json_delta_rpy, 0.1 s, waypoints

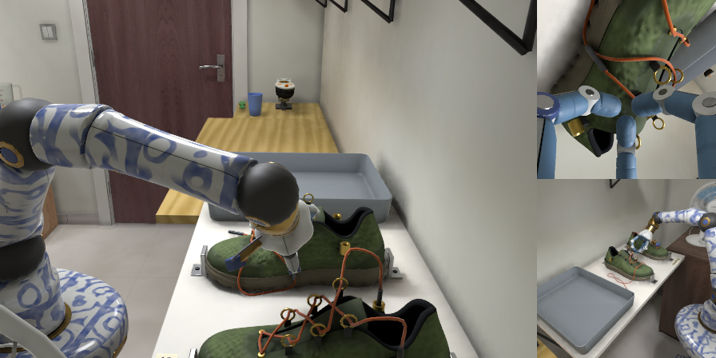R 568 36 1186, 3 76 -65, -29 63 72, 12, tips 0 -14 132, 12 7 133, -12 7 133. Base. Camera 642 -643 1567, -15 92 -37, 99 17 1

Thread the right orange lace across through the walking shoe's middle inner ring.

{"arm": {"position": {"x": 1.1, "y": -1.3, "z": -5.3}, "rotation": {"roll": 5.3, "pitch": 3.8, "yaw": -6.3}, "thumb": {"thumb_x": 0.0, "thumb_y": 0.0, "thumb_z": 0.1}, "index": {"index_x": -0.1, "index_y": -0.1, "index_z": 0.1}, "middle": {"middle_x": 0.0, "middle_y": -0.1, "middle_z": 0.1}}, "base": {"forward": 0.6, "left": -0.5, "turn_left": 0.0}}
